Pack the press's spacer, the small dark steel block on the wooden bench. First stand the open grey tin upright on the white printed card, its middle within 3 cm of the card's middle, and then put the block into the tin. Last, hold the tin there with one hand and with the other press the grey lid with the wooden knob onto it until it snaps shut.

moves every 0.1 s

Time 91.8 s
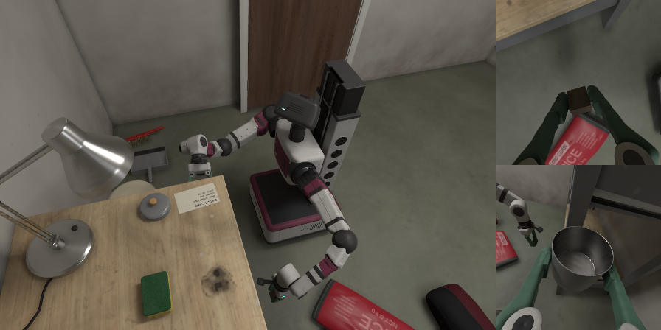C551 R454754413511539409401500488083e470776498 L526835345482598496479500598031e584752367

R500479501e500480500 L500479501e501482500
R501478500e500479500 L500478501e500480500
R500477500e500478500 L500477500e499477500
R500477501e500478500 L500477500e498475500
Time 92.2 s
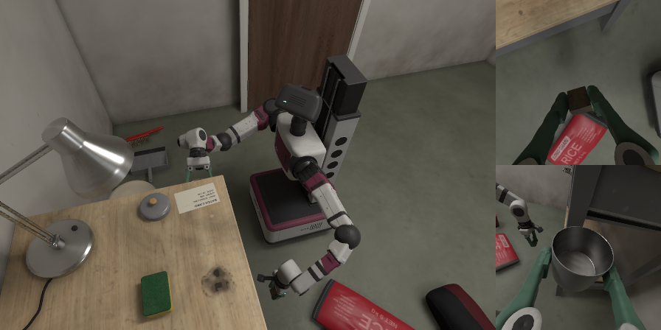C551 R454744413511539409401500488083e470766498 L526826345482598496479500598031e585742367

R500479501e500480500 L500478500e499479500
R500479501e500480500 L500478500e500481500
R500478500e500479500 L500478500e500479500
R500478500e500479500 L500478500e500479500
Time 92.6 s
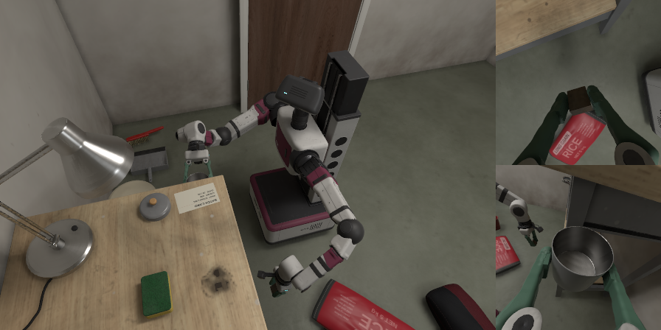C551 R454735413511539409401500488083e470756498 L526816345482598496479500598031e584733367

R501478501e500479500 L500478500e500480500
R501477501e500479500 L500477500e499477500
R500478500e500479500 L501478501e500479500
R500477500e500478500 L501477501e499477500
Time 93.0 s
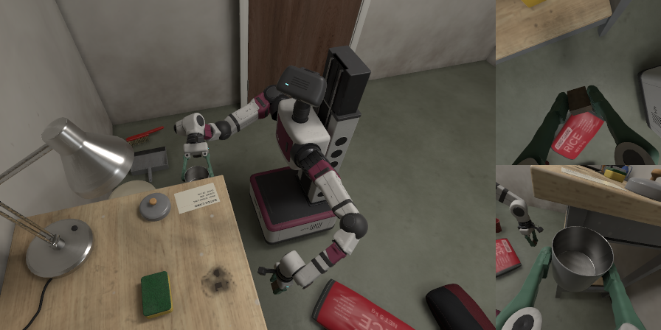C551 R454725413511539409401500488083e470747498 L527807345482598496479500598031e585723367

R500478500e500478500 L500477500e499478500
R500478501e500479500 L500477500e500480500
R500477501e500478500 L500477500e499478500
R501477501e500478500 L500477500e499478500
